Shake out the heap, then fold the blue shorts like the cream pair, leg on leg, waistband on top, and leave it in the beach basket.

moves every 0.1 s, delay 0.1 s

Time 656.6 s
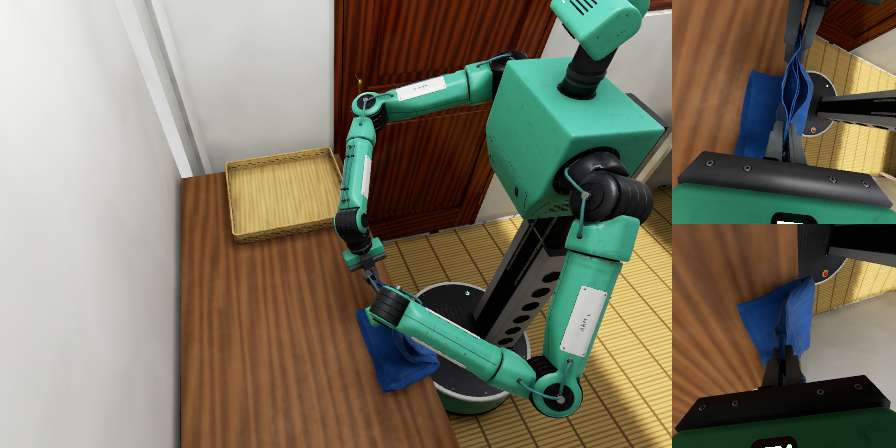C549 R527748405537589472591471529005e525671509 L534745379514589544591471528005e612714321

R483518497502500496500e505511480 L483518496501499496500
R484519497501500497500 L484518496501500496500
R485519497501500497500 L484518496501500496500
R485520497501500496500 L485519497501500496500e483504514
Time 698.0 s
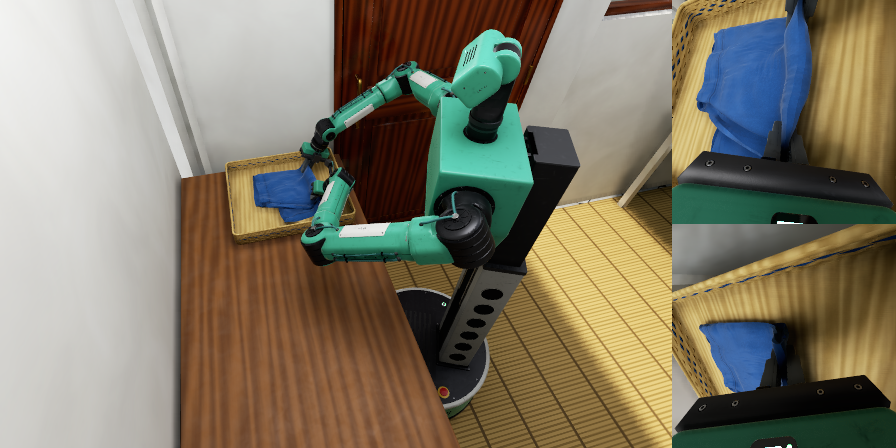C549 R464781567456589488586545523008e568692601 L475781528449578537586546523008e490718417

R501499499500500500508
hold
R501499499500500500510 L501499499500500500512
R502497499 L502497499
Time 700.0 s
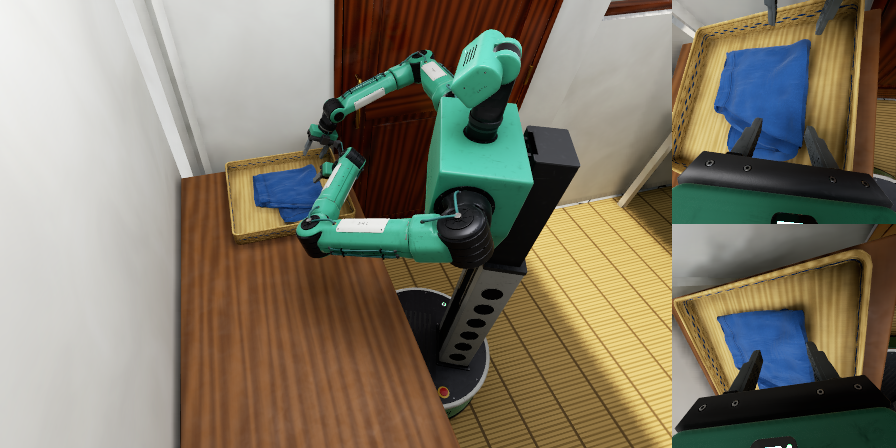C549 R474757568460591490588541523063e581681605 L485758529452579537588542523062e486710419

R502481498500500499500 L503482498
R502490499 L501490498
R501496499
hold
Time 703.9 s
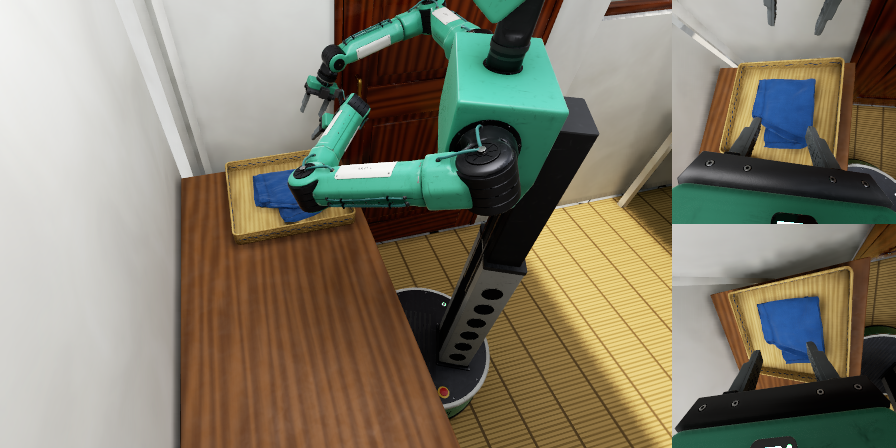C549 R474710568461592490589540523063e581637605 L486711529453580538588541523064e485665419

R502498498
L501498499
hold
hold
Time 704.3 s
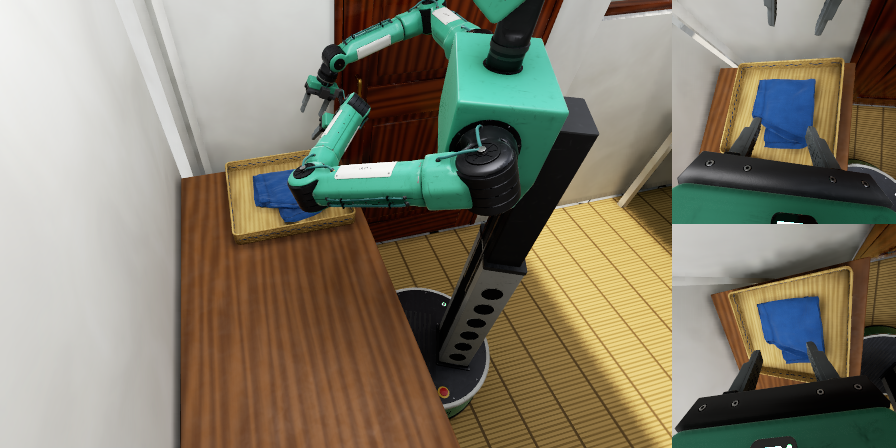C549 R474710568461591490589540523063e581637605 L486711529453579538588541524064e485665419

hold
hold
hold
hold
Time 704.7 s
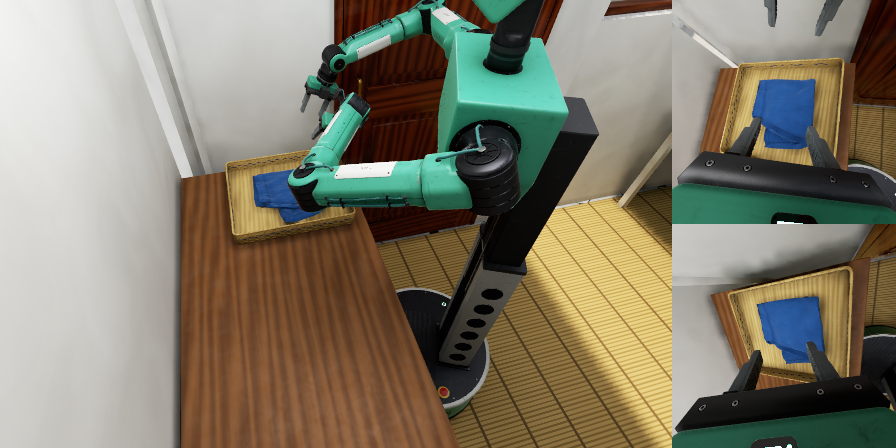C549 R474710568461592490589540523063e581637605 L486711529453579538588541523064e485665419

hold
hold
hold
hold
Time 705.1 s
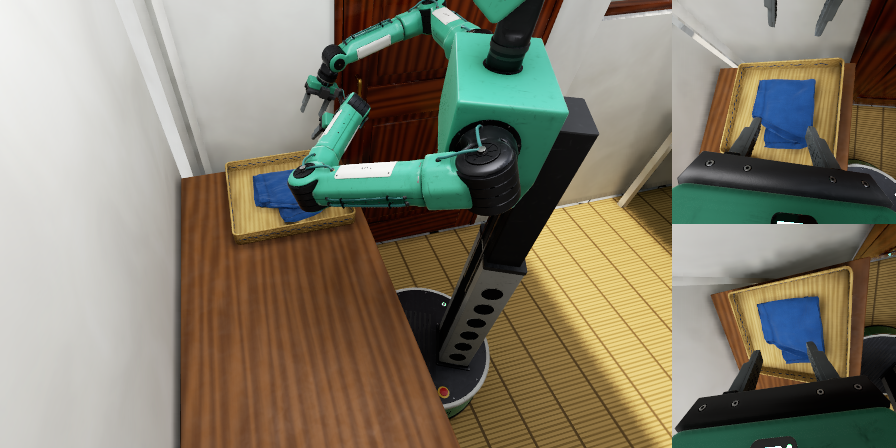C549 R474710568461592490589540523063e581637605 L486711529453579538588541523064e485665419

done
